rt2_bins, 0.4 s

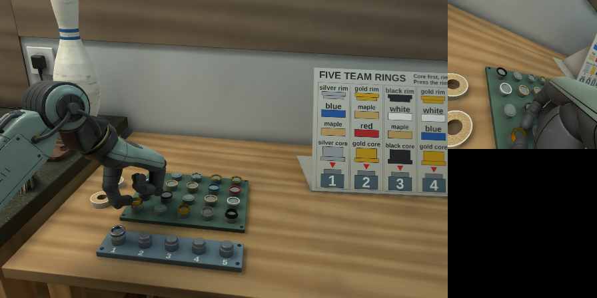R 448 -267 32, 0 0 -100, 64 -77 0, 6, tips 23 37 129, 24 71 132, 8 53 78, -13 51 69. Camera -110 -392 414, 90 -7 -42, -6 -100 4

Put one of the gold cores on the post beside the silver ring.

0 114 123 141 130 124 128 255 128 128 128 128 128 128 128 128 128 128 128 128
